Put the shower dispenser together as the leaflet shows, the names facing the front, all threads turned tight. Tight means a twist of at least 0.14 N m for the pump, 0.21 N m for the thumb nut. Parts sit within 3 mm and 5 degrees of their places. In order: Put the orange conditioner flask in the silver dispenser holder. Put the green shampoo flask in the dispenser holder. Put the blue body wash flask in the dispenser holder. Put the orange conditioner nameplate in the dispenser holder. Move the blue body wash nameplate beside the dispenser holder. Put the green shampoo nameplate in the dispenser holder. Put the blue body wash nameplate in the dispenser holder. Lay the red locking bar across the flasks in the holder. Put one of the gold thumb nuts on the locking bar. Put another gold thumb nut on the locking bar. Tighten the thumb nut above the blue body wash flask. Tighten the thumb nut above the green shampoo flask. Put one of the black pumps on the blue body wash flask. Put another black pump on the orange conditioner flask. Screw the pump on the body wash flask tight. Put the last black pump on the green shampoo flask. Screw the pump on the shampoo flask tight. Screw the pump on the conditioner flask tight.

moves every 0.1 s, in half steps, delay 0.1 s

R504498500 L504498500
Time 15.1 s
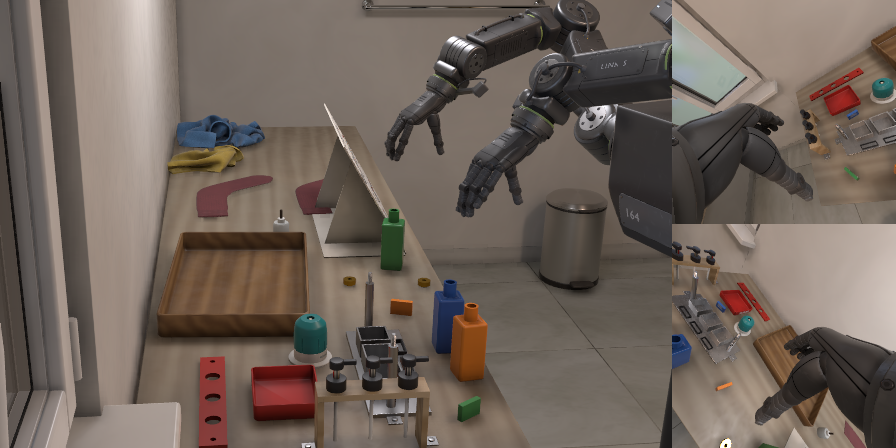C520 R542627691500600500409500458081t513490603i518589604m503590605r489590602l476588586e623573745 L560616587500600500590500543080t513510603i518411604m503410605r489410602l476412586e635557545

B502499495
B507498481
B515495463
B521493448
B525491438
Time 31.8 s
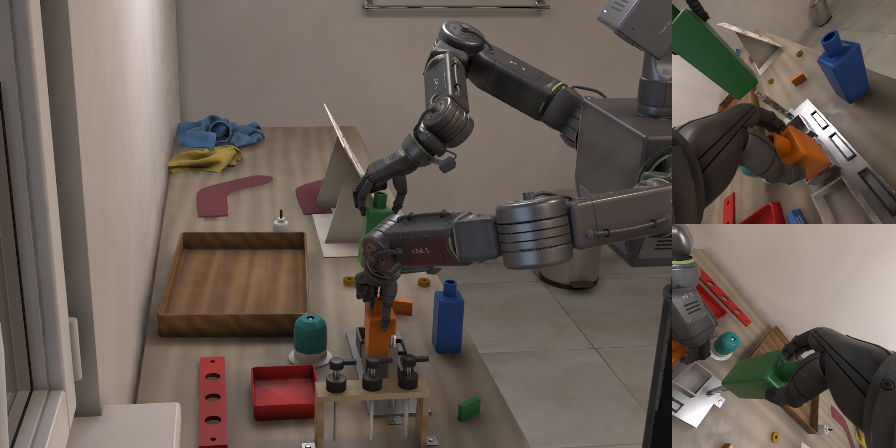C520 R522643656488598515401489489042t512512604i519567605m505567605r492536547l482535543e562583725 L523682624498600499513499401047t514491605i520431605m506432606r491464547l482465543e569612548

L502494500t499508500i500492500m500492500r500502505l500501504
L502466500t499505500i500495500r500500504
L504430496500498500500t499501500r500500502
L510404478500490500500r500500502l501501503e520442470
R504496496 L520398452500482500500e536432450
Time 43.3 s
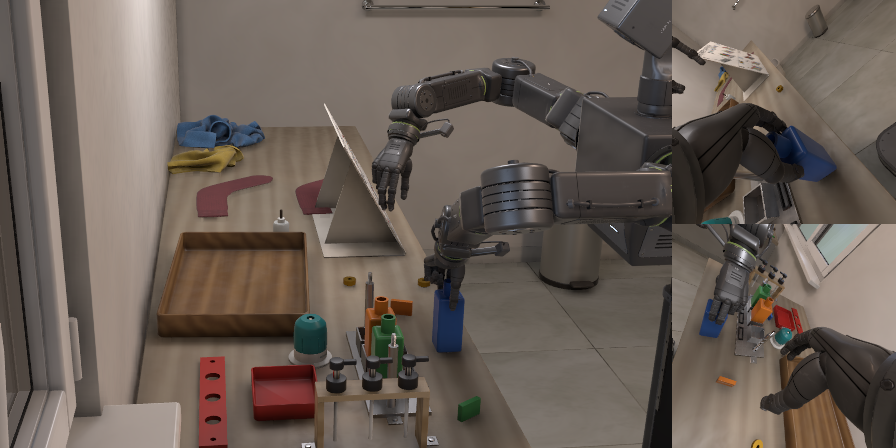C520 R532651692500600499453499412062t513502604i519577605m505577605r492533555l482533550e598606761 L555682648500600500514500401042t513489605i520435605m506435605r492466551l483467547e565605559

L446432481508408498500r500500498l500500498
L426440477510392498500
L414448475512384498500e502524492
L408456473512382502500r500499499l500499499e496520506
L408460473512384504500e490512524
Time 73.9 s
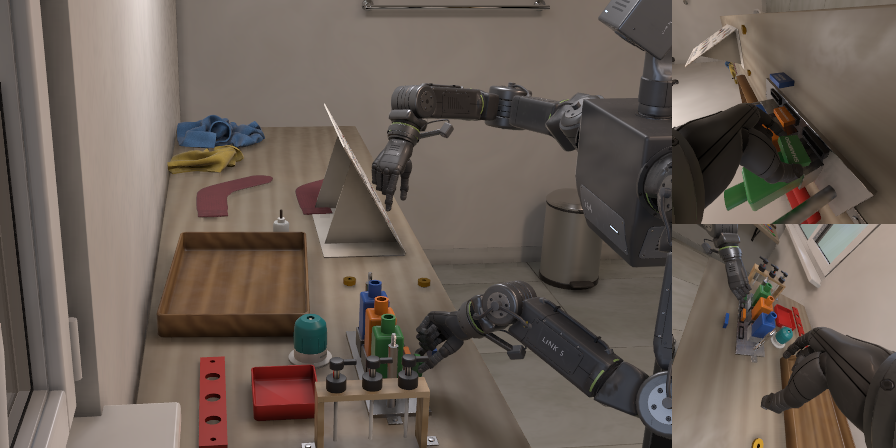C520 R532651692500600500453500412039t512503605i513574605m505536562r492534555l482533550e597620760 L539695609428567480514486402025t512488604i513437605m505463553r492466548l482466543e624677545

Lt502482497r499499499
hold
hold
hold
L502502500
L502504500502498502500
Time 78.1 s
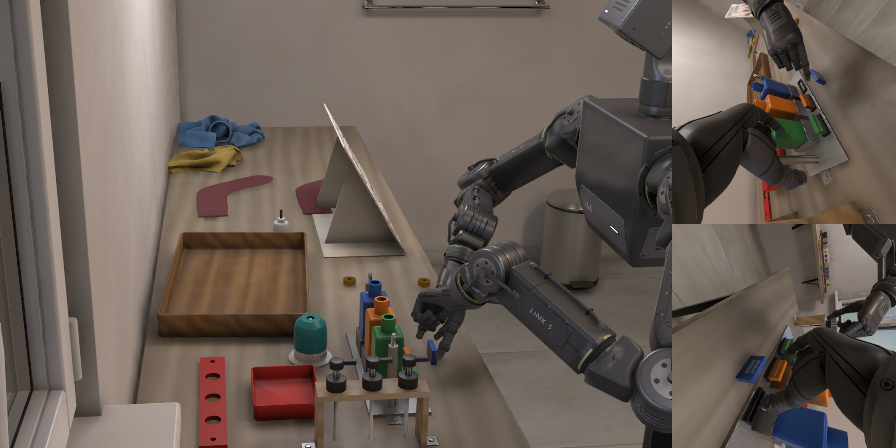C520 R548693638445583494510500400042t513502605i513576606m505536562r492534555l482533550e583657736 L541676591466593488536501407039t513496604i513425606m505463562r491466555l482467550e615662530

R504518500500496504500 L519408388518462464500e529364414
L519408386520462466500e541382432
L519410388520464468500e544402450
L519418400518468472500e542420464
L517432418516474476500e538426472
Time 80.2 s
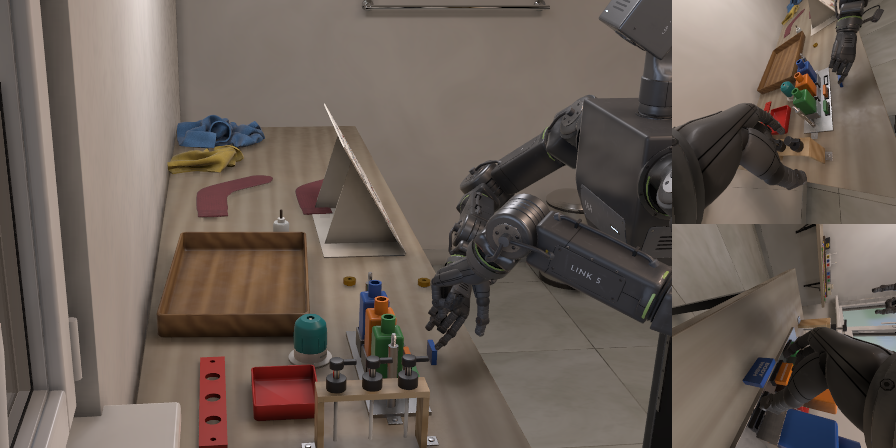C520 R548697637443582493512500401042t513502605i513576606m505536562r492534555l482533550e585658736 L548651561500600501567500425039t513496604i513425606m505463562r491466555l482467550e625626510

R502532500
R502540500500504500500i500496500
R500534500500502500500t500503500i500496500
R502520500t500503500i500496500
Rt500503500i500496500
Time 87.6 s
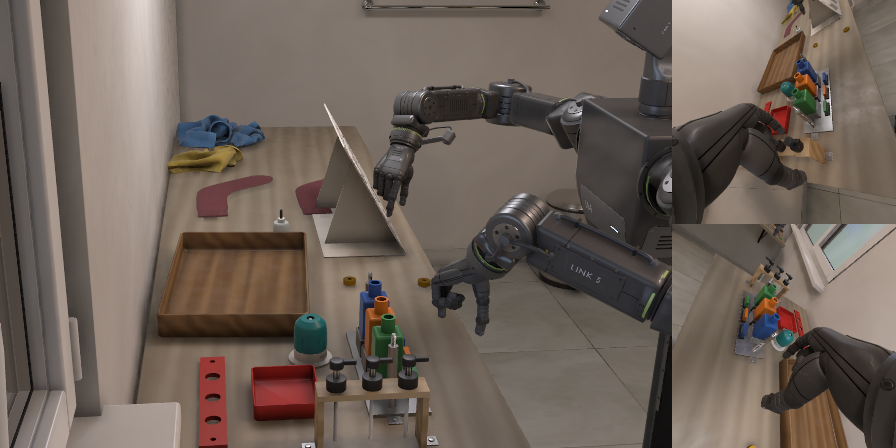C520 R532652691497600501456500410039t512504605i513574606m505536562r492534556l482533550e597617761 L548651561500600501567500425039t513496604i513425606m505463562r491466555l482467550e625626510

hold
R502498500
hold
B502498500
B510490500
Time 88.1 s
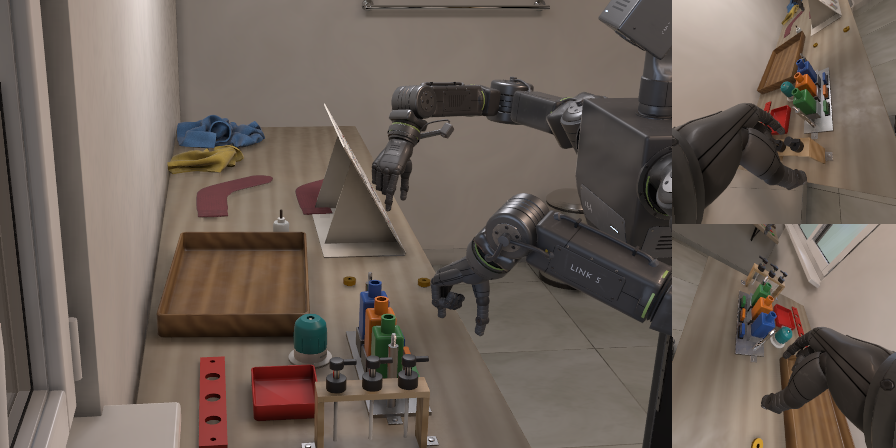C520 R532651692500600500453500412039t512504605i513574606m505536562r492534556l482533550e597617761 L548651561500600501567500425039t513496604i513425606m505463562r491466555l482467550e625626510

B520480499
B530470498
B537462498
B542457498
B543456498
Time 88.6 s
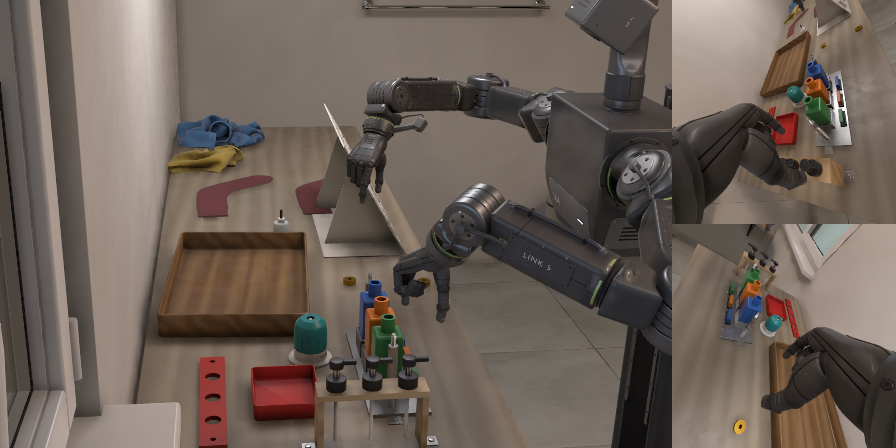C520 R517651705500600500452500412039t512504605i513574606m505536562r492534556l482533550e585617771 L532651573500600501566500425039t513496604i513425606m505463562r491466555l482467550e612627520

B541459498
R506496498 B537464499
B530470499
B520479499
B509490499
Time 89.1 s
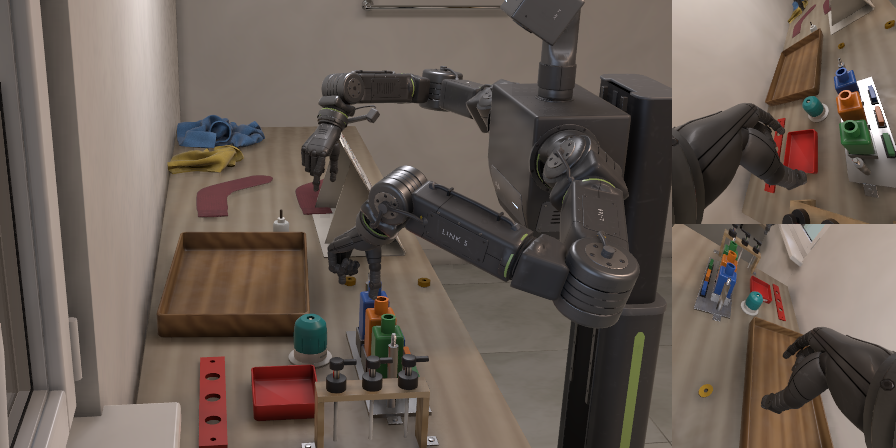C520 R495652723500600500452500412039t512504605i513574606m505536562r492534556l482533550e563617789 L510652591500600500566500425039t513496604i513425606m505463562r491466555l482467550e589626537

hold
hold
hold
hold
hold
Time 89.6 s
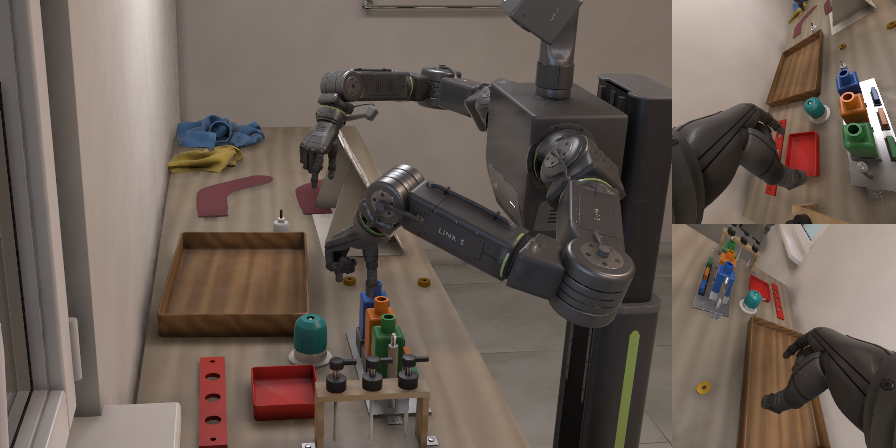C520 R495651723500600500452500412039t512504605i513574606m505536562r492534556l482533550e561617791 L510651591500600501566500425039t513496604i513425606m505463562r491466555l482467550e586626540

hold
hold
hold
hold
hold
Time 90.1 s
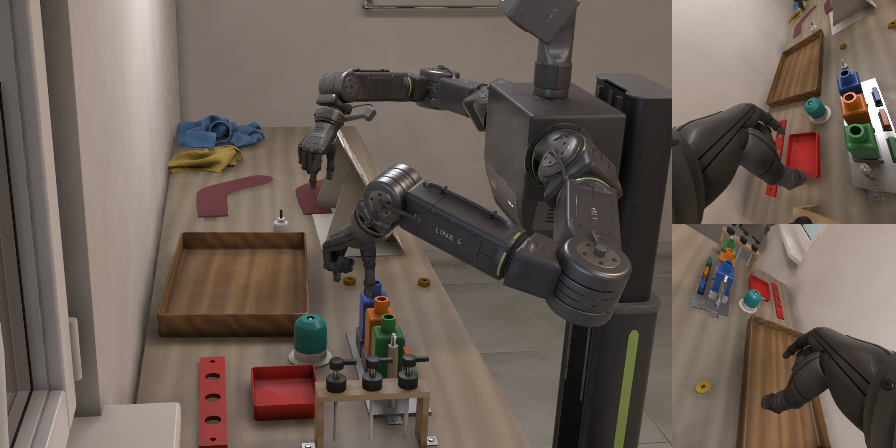C520 R495651724500600500452500412039t512504605i513574606m505536562r492534556l482533550e561617791 L509651592500600500566500425039t513496604i513425606m505463562r491466555l482467550e586626540

hold
hold
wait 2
Lt500502500i501497500m500500507
Lt500507500i504491500m499493524
Lt500512500i505490500m499471539
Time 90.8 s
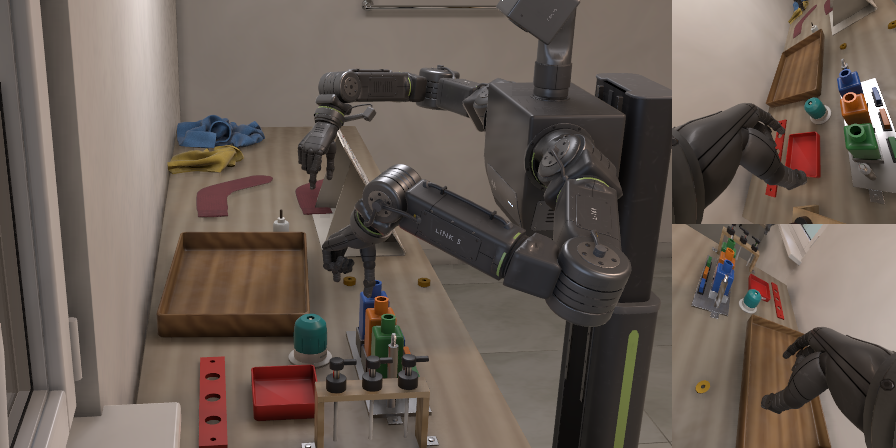C520 R495651724500600500452500412039t512504605i513574606m505536562r492534556l482533550e561617791 L509651592500600500566500425040t513497604i513424606m505464564r491466555l482467550e586626540

Lt500512499i505490499m500450533
Li504494499m501461517
Lm501476502
Lm501490499
hold
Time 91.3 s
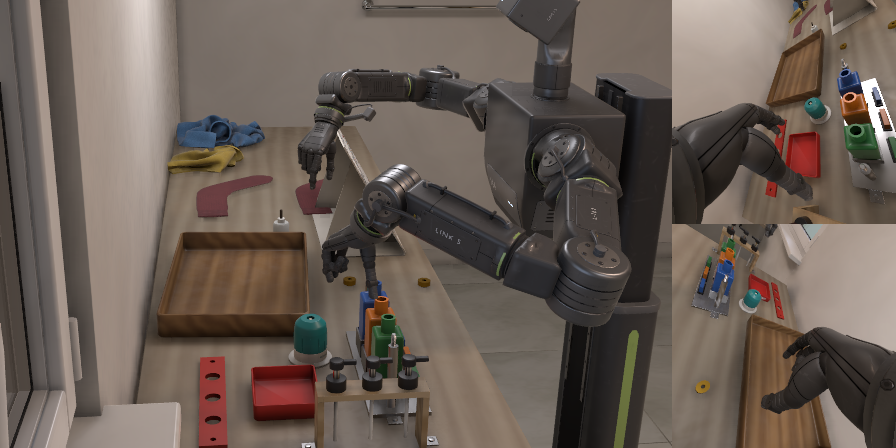C520 R495651724500600500452500412039t512504605i513574606m505536562r492534556l482533550e561617791 L509651592500600500566500425080t512510603i520412605m505418606r491466555l482467550e586626540

L498502500500498500500t500494501i500505501m500502500
L476518502500488500500t500491501i500508501m500507500
L448540506500474500500t500492501i500507501m500505500
L418562508500462500500t500495500i500505500m500505500
L398576512500454500500t500498500i500501500m500501500
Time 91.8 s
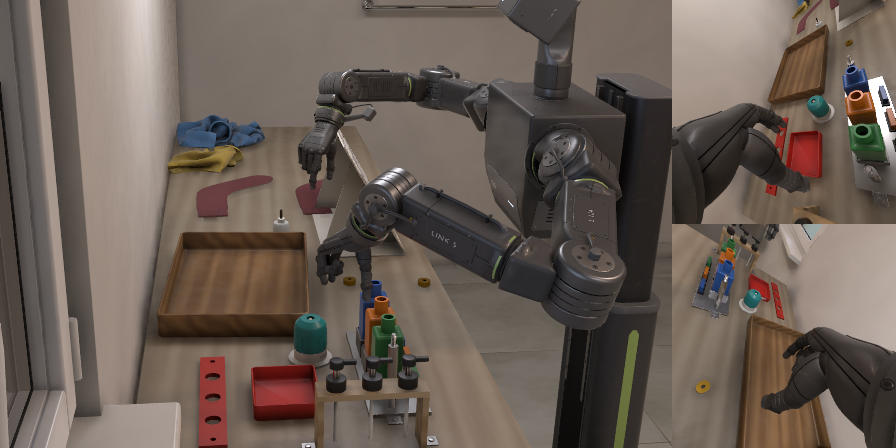C520 R495651724500600500452500412039t512504605i513574606m505536562r492534556l482533550e561617791 L506654592500600501570500428072t513502604i520418605m505417605r491466555l482467550e584629541

L388582512498448500500t500493501i500503501m500503500r500500499l500500499
L386584514498446502500t500499500i500501500m500501500r500501500l501500500
L386584514498444502500t500501500m500503500
L384584514498444502500m500502500
L384584512498444502500
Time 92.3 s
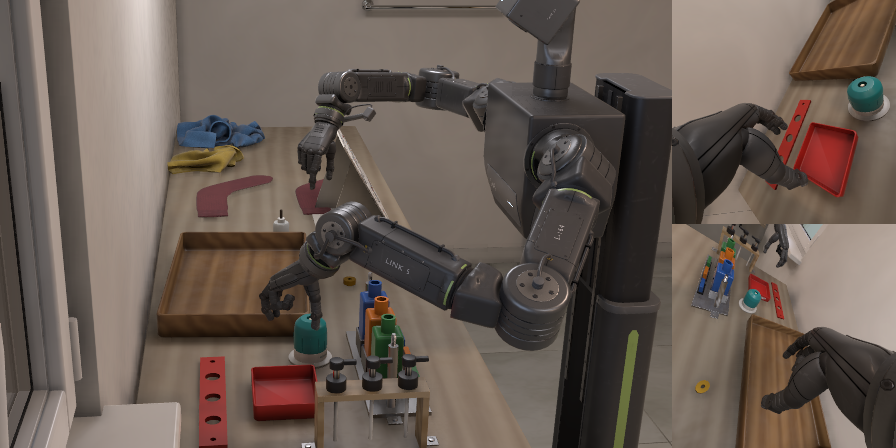C520 R494651724500600500452500412039t512504605i513574606m505536562r492534556l482533550e561617791 L484670594501600501590499455065t513498605i520422606m505420605r491467555l482467550e569641550

L384586512498444502500
L390586512498446502500
L396584512498450504500
L416582510498454504500
L436578508496460502500
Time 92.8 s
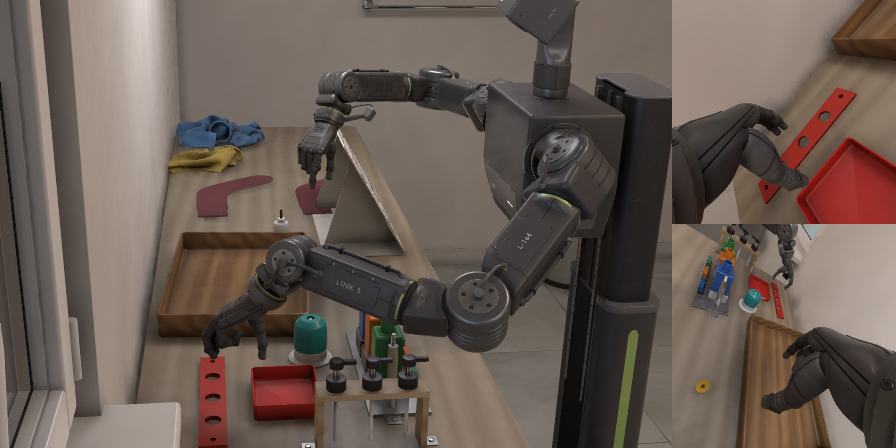C520 R494651724500600500452500412039t512504605i513574606m505536562r492534556l482533550e561617791 L461687597501600501600499491066t513500605i520421605m505421605r491467555l482467550e553651566

L460568504496470502500
L478558502498478502500
L492538500
hold
hold
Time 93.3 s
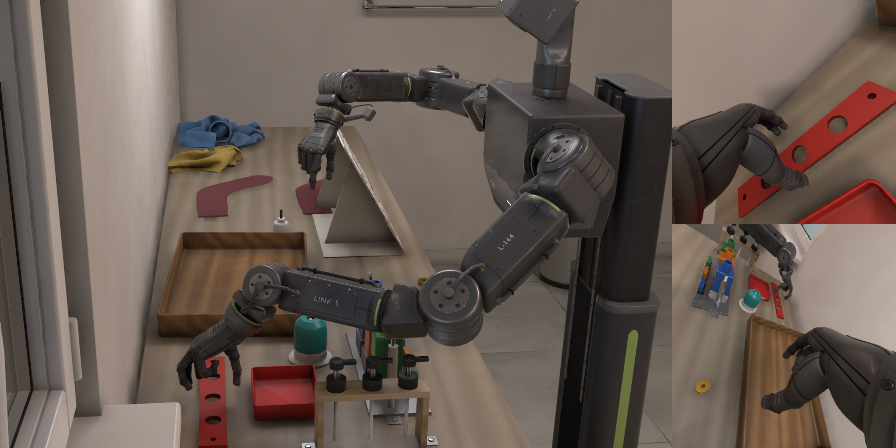C520 R494651724500600500452500412039t512504605i513574606m505536562r492534556l482533550e561617791 L452700598501600500599499512066t513500605i520421605m505421605r491467556l482467550e547655577

hold
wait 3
L502498498
L502498496
hold
hold
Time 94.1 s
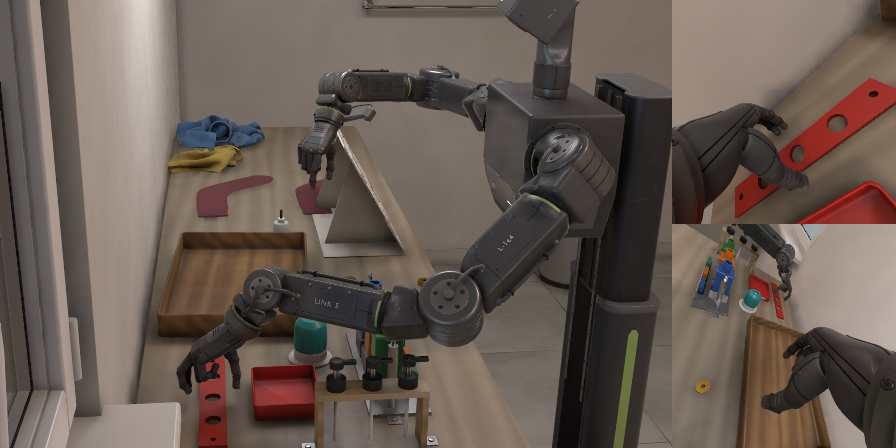C520 R494651724500600500452500412039t512504605i513574606m505536562r492534556l482533550e561617791 L452701598500600500599500512066t513500605i520421605m505421605r491467556l482467550e547655577

hold
L502514498t500499500i500502500m500502500
L502526498t500496500i500505500m500505500
L504532498m500505500
L502528500t500496500i500505500m500505500
Lt500496500i500505500m500505500
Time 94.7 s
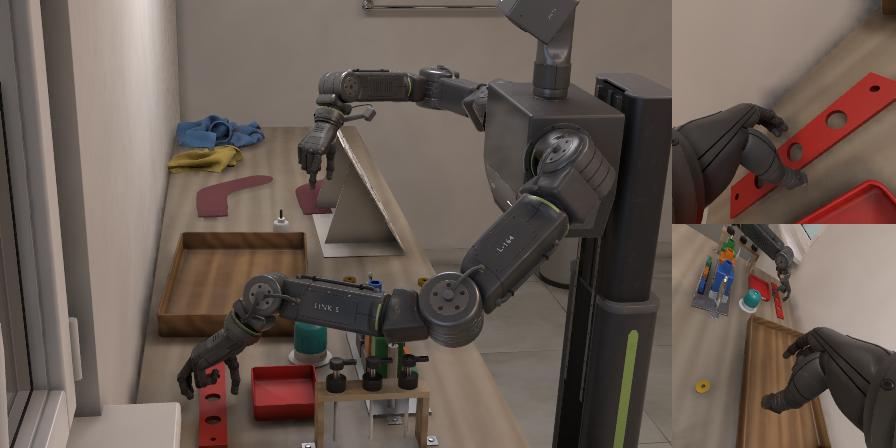C520 R494651724500600500452500412039t512504605i513574606m505536562r492534556l482533550e561617791 L452704597500600500599500512059t513497605i520425605m505426605r491467556l482467550e547656578

L502508500t500496500i500505500m500505500
Lt500496500i500505500m500505500
Lt500496500i500505500m500505500
Lt500496500i500505500m500505500
Lt500496500i500505500m500505500
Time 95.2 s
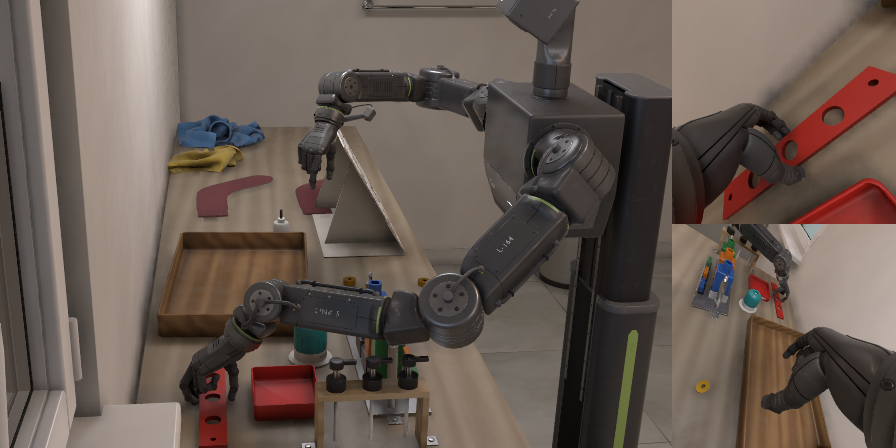C520 R495651724500600500452500412039t512504605i513574606m505536562r492534556l482533550e561617791 L452706597500600500599500512046t513491605i520433605m505432605r491467556l482467550e547657579

Lt500496500i500505500m500505500
Lt500501500i499500500m500505500
Lt501488499i499505499m500505499r500499499l500500499
Lt502475495i499511498m500510497r500500498l500500498
L502496500t503465490i499516496m500514495r500500497
L504488500t502467490i499516496l501500498
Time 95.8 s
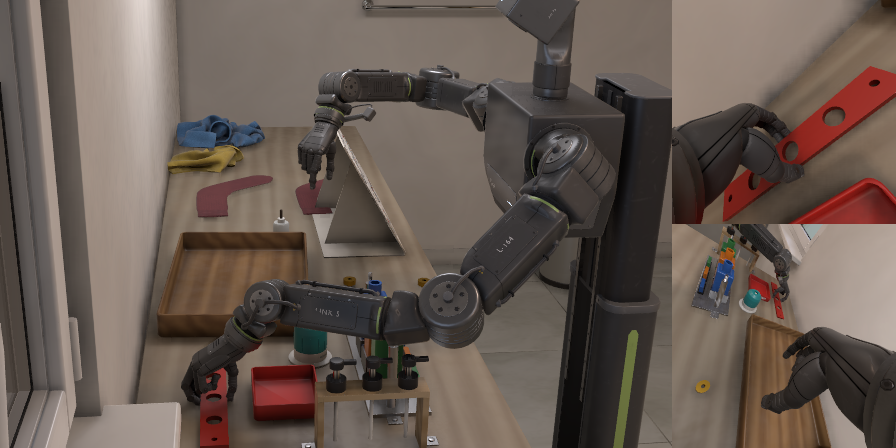C520 R494651724500600500452500412039t512504605i513574606m505536562r492534556l482533550e561617791 L452706597500600500599500512039t513488605i520436605m505436605r492466555l482467549e547657578

L506464506500500502500t502466489i498519495m499517494r500500498l501500498
L512436516500500504500r500500498
L526418542500500506500r500500498l500500498e508490478
L542412568498500508500e510494480
L556416590498500510500r500500498l500500498
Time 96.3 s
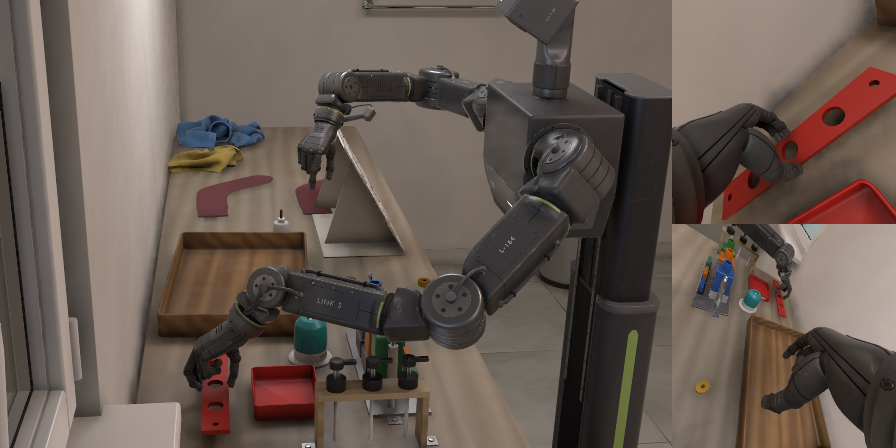C520 R494651724500600500452500412039t512504605i513574606m505536562r492534556l482533550e561617791 L453699600498600500599502513038t512487605i519437605m505436605r492467551l483467546e548656576

L564422602498500510500
L566426606500500510500
L566426610500502510500r500499498l500499499e486486502
L566424612500502512500e460428480
L566426614500502510500e432360466
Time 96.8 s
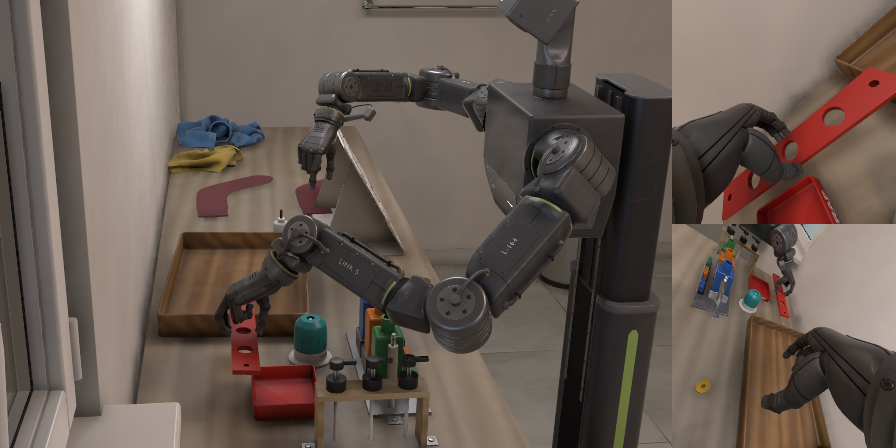C520 R494651724500600500452500412039t512504605i513574606m505536562r492534556l482533550e561617791 L464683619491600499599509512038t512487605i519437605m505436605r492467549l482467544e550657575

L568430610500502510500e414310478
L570434604500500508500e412284504
L568436596500498508500e422288536
Re496502498 L564438588498498506500e436302566
L554446574498498506500e456334572
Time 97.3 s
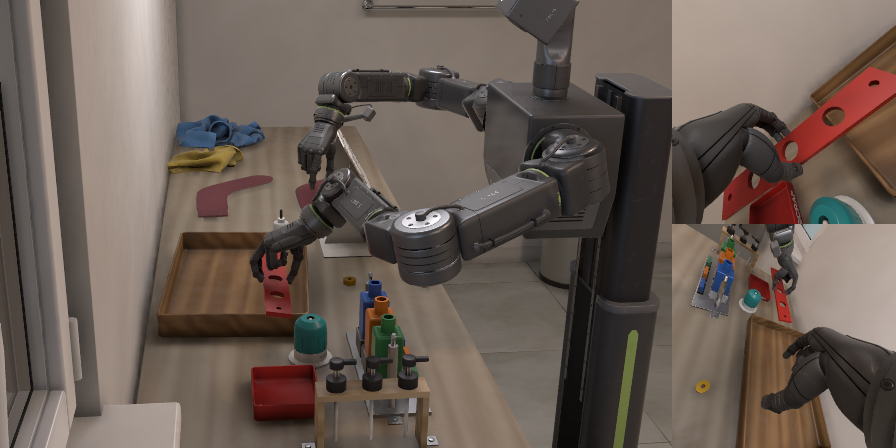C520 R494651724500600500452500412039t512504605i513574606m505536562r492534556l482533550e561617791 L477669642483599499598517511038t512487605i519437605m505436605r492466548l482466543e534624574

L544454560e472370570
L528470538e486416548
L516482518500500502500
L508494506500500500500
hold
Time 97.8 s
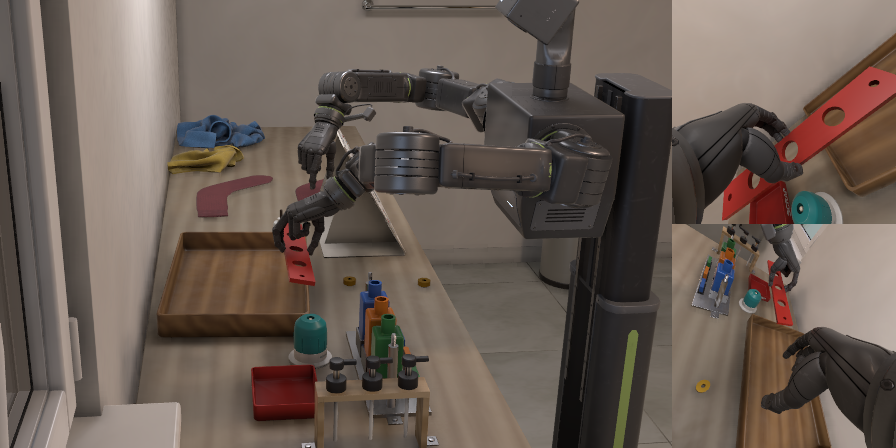C520 R494651724500600500452500412039t512504605i513574606m505536562r492534556l482533550e561617791 L485661654480598498597520512038t512487605i519437605m505436605r492466548l482466543e528600585

L502498498
hold
B498502500
B490509500
B479520500
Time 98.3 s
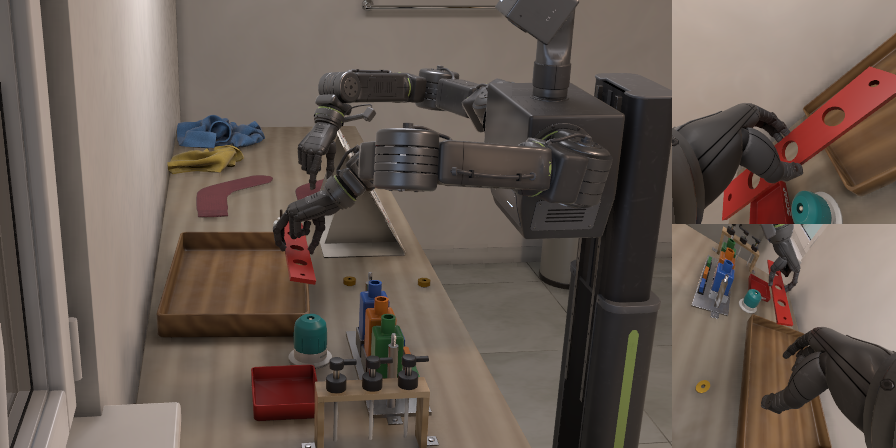C520 R495652724500600500452500412039t512504605i513574606m505536562r492534556l482533550e561617791 L485661654480598497597520512038t512487605i519437605m505436605r492466548l482466543e529599585

B469530501
B462537501
B457541501
B456543501
B458541501
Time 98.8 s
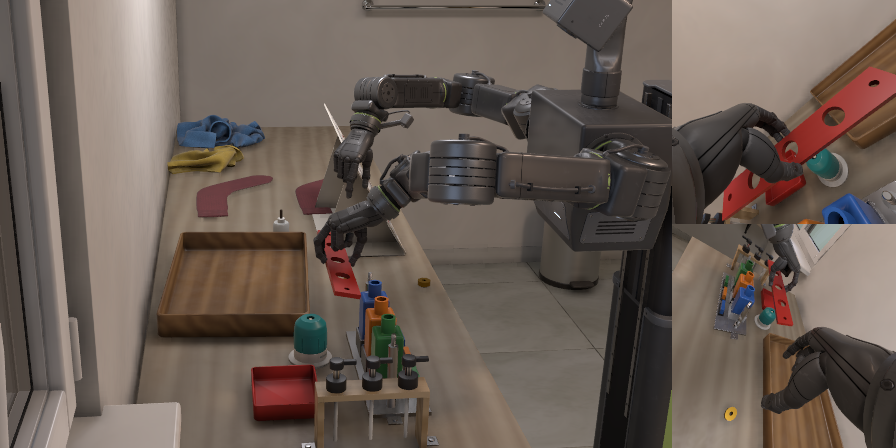C520 R516651707500600500452500412039t512504605i513574606m505536562r492534556l482533550e579617777 L506661637480598498597520512038t512487605i519437605m505436605r492466548l482466543e547599571

B463536500
B470528500
B480519501
B491509501
hold
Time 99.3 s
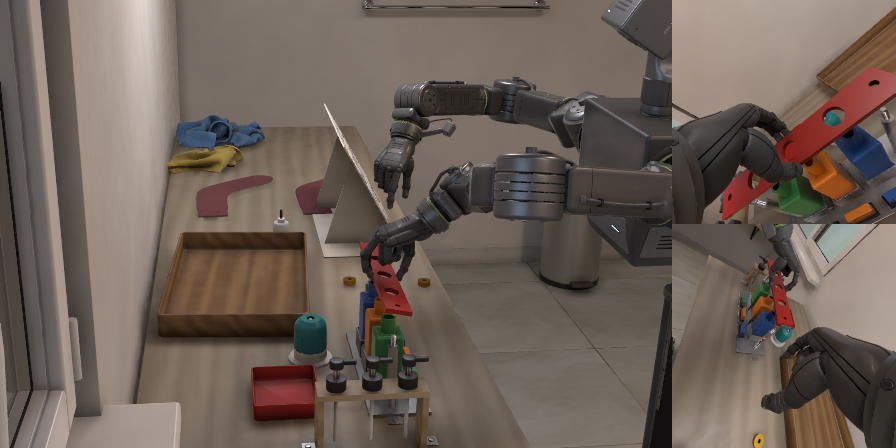C520 R533651693500600500452500412039t512504605i513574606m505536562r492534556l482533550e598617762 L524661623480598498597520512038t512487605i519437605m505436605r492466548l482466543e566599557

hold
hold
hold
hold
hold
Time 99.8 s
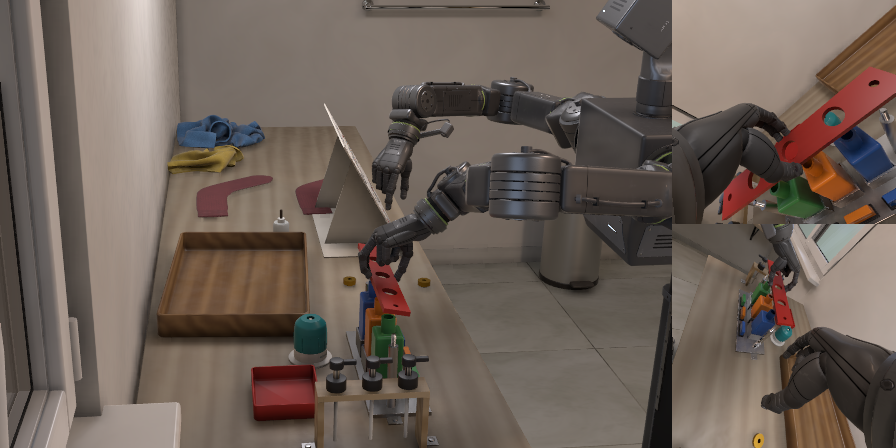C520 R532651694500600500452500412039t512504605i513574606m505536562r492534556l482533550e599617762 L523661624480598497597520512038t512487605i519437605m505436605r492466548l482466543e567599556

hold
hold
Ri500501500m500500501
Rt500497500i501504500m500501508
Rt500492500i504509500m499509526
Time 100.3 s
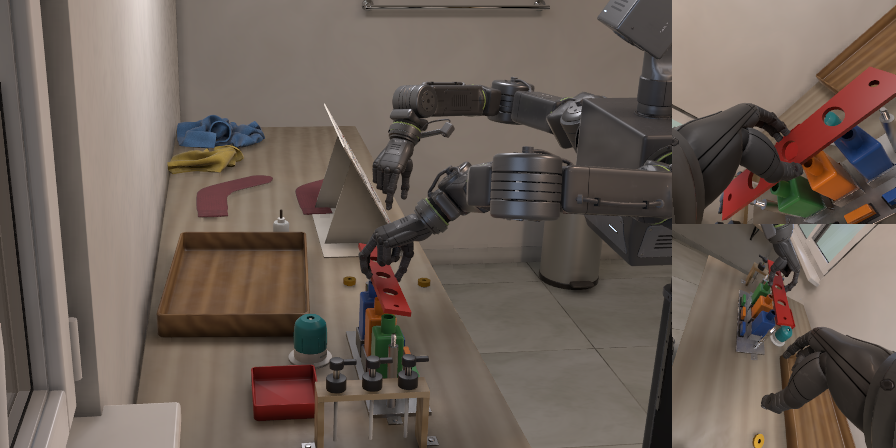C520 R532651694500600500452500412039t512503605i513575606m505536563r492534556l482533550e599617762 L523661624480598497597520512038t512487605i519437605m505436605r492466548l482466543e567599556

Rt500488499i505511499m499532538
Rt501489499i505509499m500545533 L502498498
Ri504506499m501539515
Rm501525502
hold
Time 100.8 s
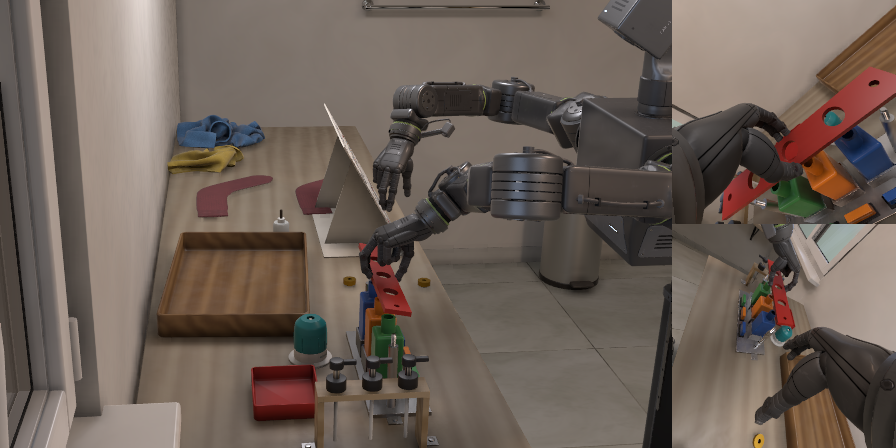C520 R532651694500600500452500412081t513490603i520589604m505582606r492534556l482533550e599617762 L523661624480598498597520512038t512487605i519437605m505436605r492466548l482466543e567599556

hold
R490522514500516500500t499507501i500497501m500496500 L504516500e496500512
R476548530500532500500t499513501i500492501m500490500 L506534502500500502500e494494516
R462576546500548500500t500515501i500488500m500487500 L506542502e492496522
R454590556500556500500t500512500m500488500 L506538500e494494518
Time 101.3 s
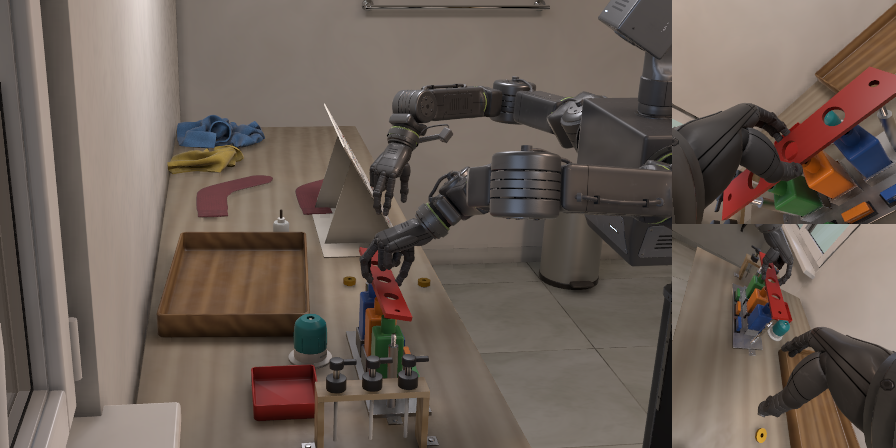C520 R530656697500600500444500417070t512499604i520582607m505581605r492534556l482533550e600617762 L523664624480598497597520512038t512487605i519437605m505436605r492466548l482466543e567599557

R450600562502562502500t500505500i500495498m500495500 L504526498
R448602564502564502500t500503500m500495500
R446604564502566502500t500502500m501500500
R446604564500564502500t500507500i500497500m500498500r500500499l500500499
R450602558500562502500t500501500r499500500l500499500
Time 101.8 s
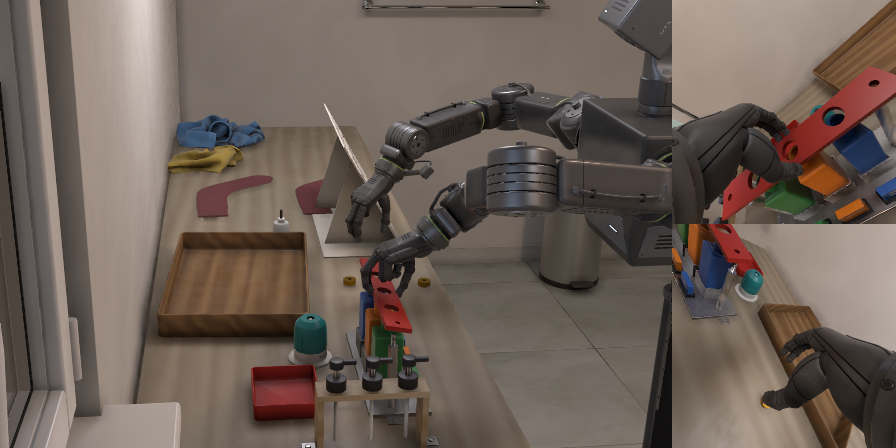C520 R519676709501600500415501448053t513508604i520574605m505572605r492534556l482533550e601620762 L524668624479598497597521512038t512487605i519437605m505436605r492466548l482466543e566599560

R456598554502558502500t500503500i500497500m500497500l500499500
R466588540502552502500t500497500m500499500
R476578530502544502500
R486566518502534502500l500501500
R494552508500522502500
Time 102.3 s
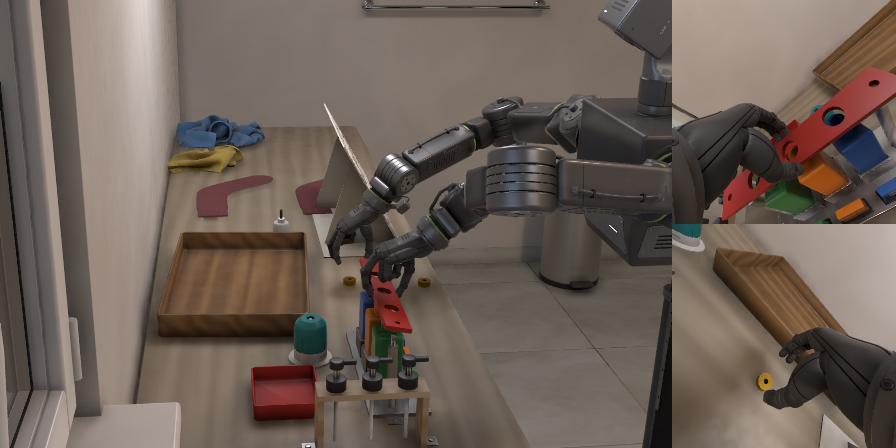C520 R511694719501600500402501482049t513509605i520571605m505571605r491534555l482532550e597628760 L524668624479598497597521512038t512487605i519437605m505436605r492466548l482466543e566599560

R498534502500514500500
hold
Rr501500500
hold
hold
hold
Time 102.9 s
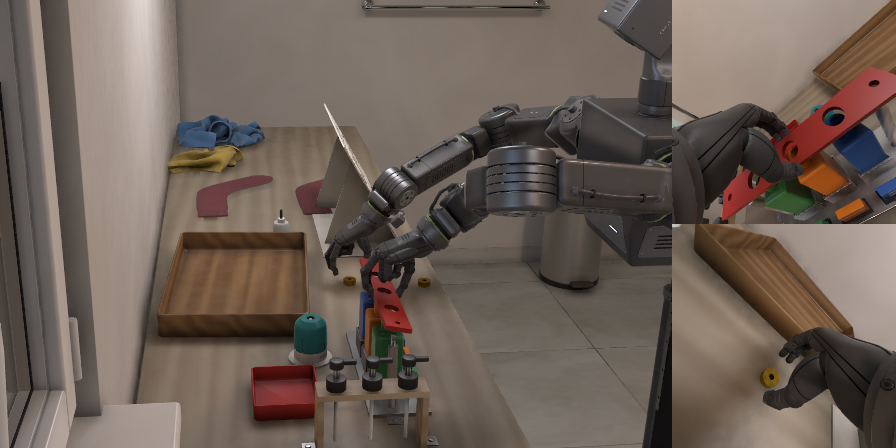C520 R511700719501600500401501490050t513508604i520571605m505571605r492534556l482533550e595631758 L524668624479598497597521512038t512487605i519437605m505436605r492466548l482466543e566599560

hold
hold
R502496496
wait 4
R502516500500508502500t500505500i500494500m500495500 L502502498t502470492i500516497m500516495r500499499l500499499e500492502
R502530500500514502500 L500504498t502473493i500515497m500515496e500488504
R504536500502514502500t500505500i500495500m500495500 L500508498t502475494i499514498m499514496e498488510
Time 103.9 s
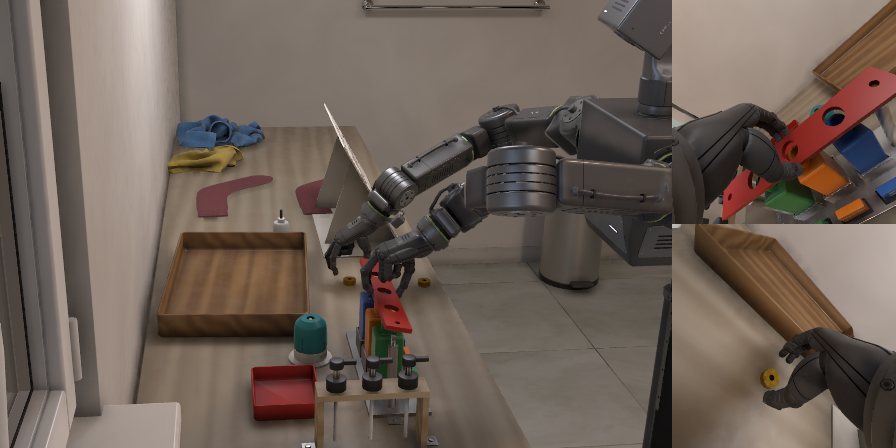C520 R511700719500600500400500490048t513509605i520569605m505569605r492534556l482533550e595632758 L524669624479598497597521512038t512487605i520437605m505436605r492466548l482466543e566599560

R502528500502510500500t500504500i500495500m500495500 L500508498t502476494i498513497m499513496r499499500e498488510
R504518498t500504500i500495500m500495500 L498506498t502476495i498512498e498492510
R502508498500502500500t500504500i500495500m500495500 L494504498502502498500t502477495m500512496e500494504
Rt500504500i500496500m500495500 L492502496502502484500t502477495r500499500
Rt500504500i500496500m500495500 L492502496504500468500i499511498m499511497
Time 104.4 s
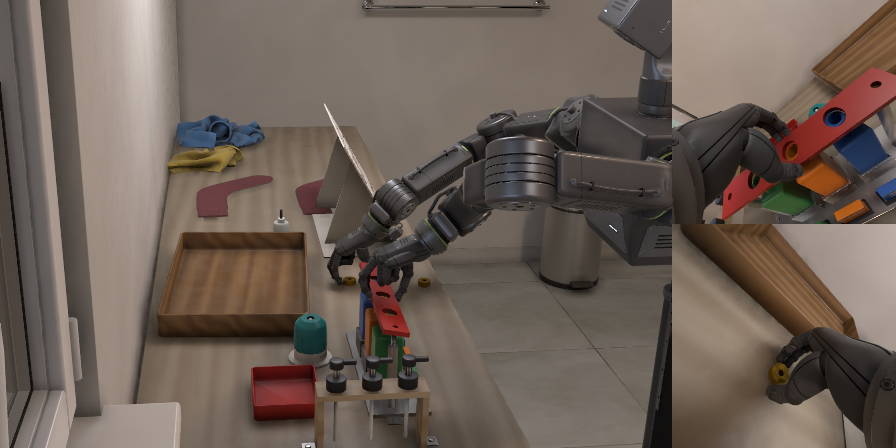C520 R511706719500600500400500497032t513516605i520561605m505561605r492534556l482533550e595635757 L523670624479598498597521512038t512488605i520437606m505437605r491464547l482465543e566596561

Rt500504500i500496500m500495500 L494500496504500464500t502478496
Rt500505500i500496500m500495500 L498500500506500470500
Rt500505500i500496500m500495500 L500502500504500482500
Rt500500499i500495500m500501500 L502504500m500510497
R502494498t500505499i500499500m500498499 L502506498
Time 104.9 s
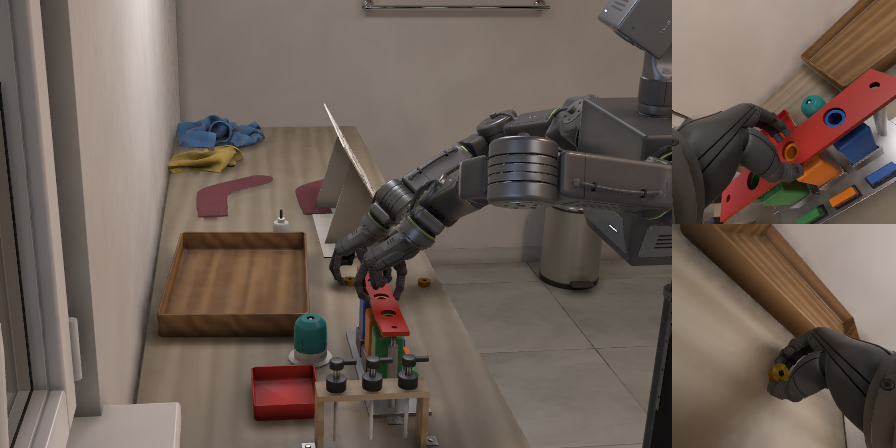C520 R511706719500600500400500497022t513520605i520555605m505555606r492534556l482533550e595635757 L522671624498600500599502512039t513488605i520437606m504437605r491464547l482465543e566596560

R502486498500498500500t501514497i499496499m500494498r500500498l501500498 L504508498
R504462490500492500500t501517496i499495498m500492497
R504436478500484500500t501515496i499494498r500500497l501500498 L504504498
R508418450500474500500i499493498m500491497l500500498 L502500498
R512412420500464500500r499500498l500500498
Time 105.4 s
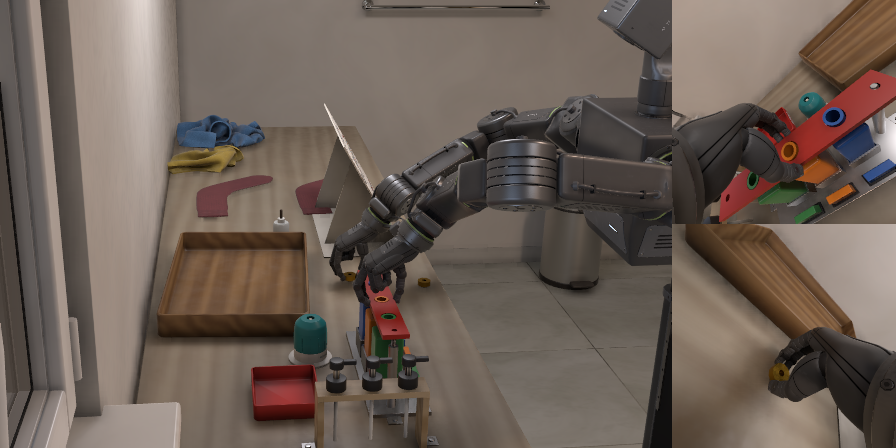C520 R511701718500600500400500494020t513522604i520554605m505555606r492534553l483533548e595633758 L522673624500600501599500512039t513488605i520437606m505437605r491464547l482465543e566597560

R516416396500458500500t501516495i499492497m500490496r499500498l500500498
R516420382500456500500t501518495m499489496r500500498l500500498 L502498498
R518426374500456500500t502520494i498491497m499488495r500500498
R518428374500456500500r500500498l500501498e452506474
R518436384500458500500m500489496r500501498
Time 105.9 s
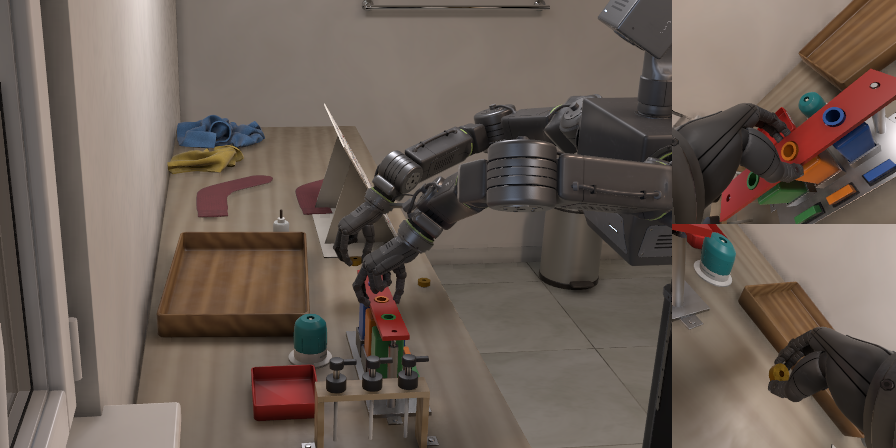C520 R513685699500600501405500468019t513522605i520553605m505554606r492534550l482533545e591631756 L522673624500600501599500512039t513488605i520437606m505437605r491464547l482465543e566597560

R516442400500464500500r500501498
R512454422498472500500
R510466442498480500500
R506480464498488500500
R504490482500494500500
